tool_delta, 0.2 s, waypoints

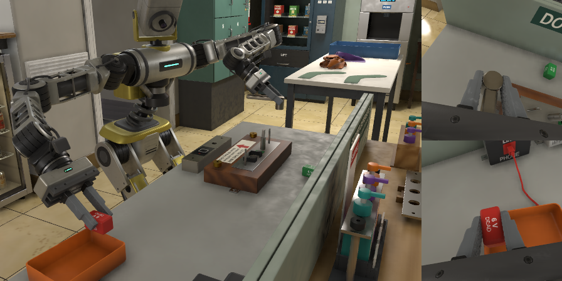R -214 399 663, 68 60 -42, -52 0 -85, 28. L 233 328 1304, 74 61 -27, -34 0 -94, 27. Base. Camera 493, 0 34 94, 100 0 0

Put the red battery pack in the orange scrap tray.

R491540499489500508472 L500500500498500500473 B499500500
